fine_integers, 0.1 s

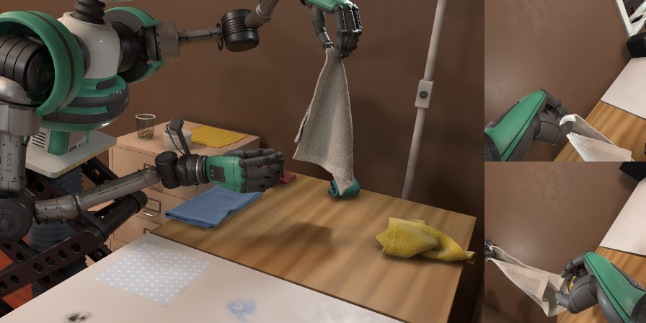R 527 -54 347, 78 59 18, 60 -80 4, 26, tips 15 27 124, 21 68 125, 4 69 125, -12 69 121, -28 71 109. L 623 -5 560, 24 -18 -95, -75 58 -30, 0, tips 18 -43 122, 20 -59 125, 4 -56 124, -13 -53 122, -27 -54 109. Base. Camera 694 -1023 670, -22 92 -33, 97 25 7
52656,-5356,34738,-16550,-5931,-20183,2602,1514,2726,12369,2093,6794,12501,432,6861,12508,-1214,6916,12135,-2780,7112,10898,62348,-496,55994,-13079,26720,-4151,7,1767,-4257,12209,2028,-5923,12536,418,-5604,12438,-1255,-5274,12165,-2724,-5433,10907,0,0,0

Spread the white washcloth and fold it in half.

52894,-5195,34857,-16347,-5184,-20403,2401,1514,3026,12369,2093,6694,12501,432,6761,12508,-1216,6877,12137,-2773,7068,10897,62373,-539,55989,-13075,26725,-4147,0,1732,-5644,11619,2012,-4706,12098,433,-5247,12299,-1255,-5308,12164,-2716,-5430,10908,11,1,0
